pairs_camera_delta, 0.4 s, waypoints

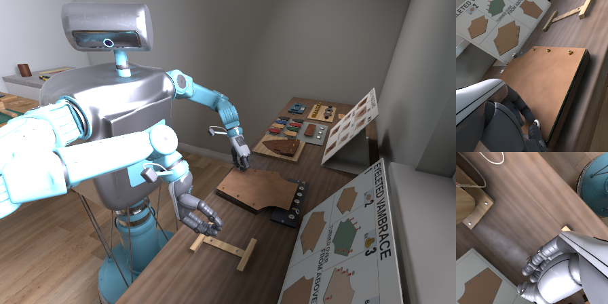R -28 164 540, 85 50 -18, -32 75 58, 12, tips 15 34 124, 21 60 125, 4 61 125. L 49 71 992, -1 87 49, -58 -40 71, 0, tips 18 -35 106, 19 -58 107, 6 -43 74. Base. Camera 569, 1 -87 -49

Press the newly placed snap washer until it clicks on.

R: position x=+0 y=+0 z=+0 rotation rx=+0.0 ry=+0.1 rz=+0.2 grip=+1 thumb thumb_x=+0 thumb_y=+0 thumb_z=-1 index index_x=+0 index_y=+0 index_z=+0 middle middle_x=+0 middle_y=+0 middle_z=+0 | L: position x=+0 y=+11 z=+6 rotation rx=-0.1 ry=+0.4 rz=+0.3 grip=+1 thumb thumb_x=+1 thumb_y=-3 thumb_z=-2 index index_x=+0 index_y=+2 index_z=-1 middle middle_x=+0 middle_y=+0 middle_z=-3 | base forward=+0 left=+0 turn_left=+0.0
